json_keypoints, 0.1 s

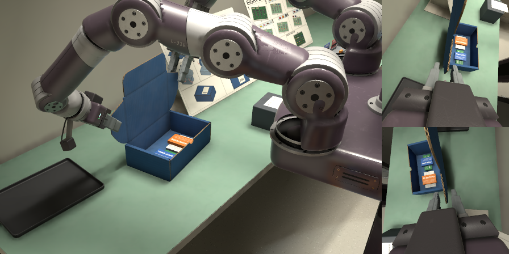R 549 -120 172, -1 57 -82, 100 1 0, 30. L 551 190 162, -1 -72 -70, -100 0 2, 30. Base. Camera -83 849 701, 44 -73 -52, -86 -51 0
{"right": {"points": [550.4, -188.2, 270.2, 524.4, -120.0, 171.7, 574.5, -119.6, 171.5]}, "left": {"points": [552.5, 275.8, 245.3, 525.7, 189.7, 162.2, 576.0, 189.6, 161.4]}, "base": [0.0, 0.0, 0.000]}

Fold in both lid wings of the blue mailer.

{"right": {"points": [550.8, -188.5, 270.3, 539.8, -120.1, 171.7, 559.9, -120.0, 171.7]}, "left": {"points": [552.8, 275.6, 245.2, 541.0, 189.5, 161.9, 561.4, 189.5, 161.5]}, "base": [-0.1, 0.0, 0.000]}
